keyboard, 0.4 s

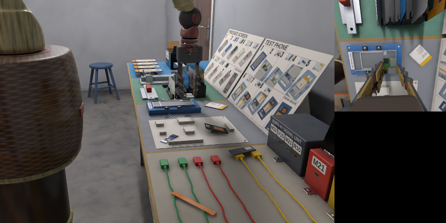R 83 341 1140, 0 100 -1, 99 0 17, 41. Camera 1217, 0 35 94, 100 0 0

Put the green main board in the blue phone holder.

> a2 f3 w2 x6
